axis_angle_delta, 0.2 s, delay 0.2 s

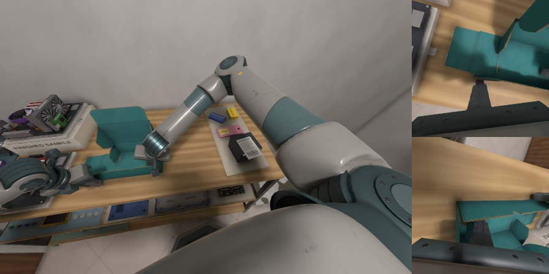R 534 88 17, 37 32 -87, 23 88 42, 0. L 515 306 23, 26 -11 -96, 8 -99 14, 0. Base. Head -24 50. Camera 122 -30 608, 58 -26 -77, -40 -92 0

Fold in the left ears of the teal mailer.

right position: -0.1 -0.1 -1.5; rotation: -0.67 0.74 -0.08 0.9
left position: 4.9 -3.3 -0.1; rotation: -0.62 0.78 -0.06 11.7; gripper: 0.0
base: 0.0 0.0 0.0
